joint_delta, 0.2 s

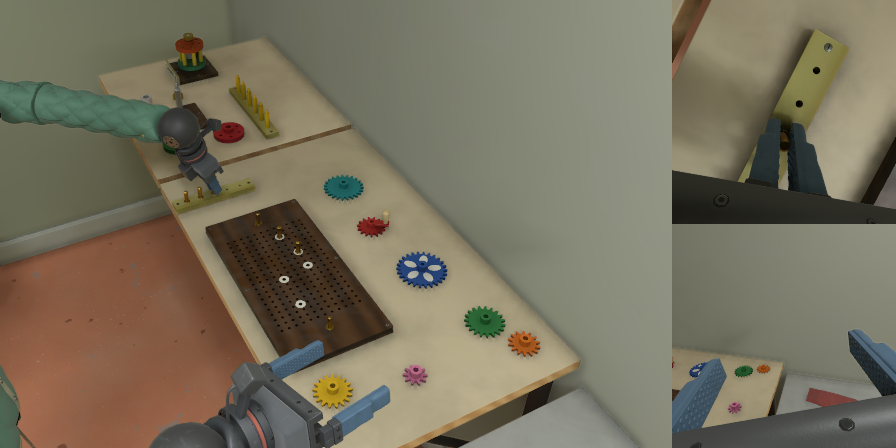R joints 45 60 -1 134 -120 65 16, 651 -358 425, 93 37 -7, 37 -89 25, 110. L joints 75 88 -73 124 -107 82 63, 621 545 34, 30 14 -94, 43 -90 0, 9. Torso joints 533. Base. Camera 475 -867 1121, 23 72 -65, 95 -30 1

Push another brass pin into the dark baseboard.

L514491519499515530495491 B500500500
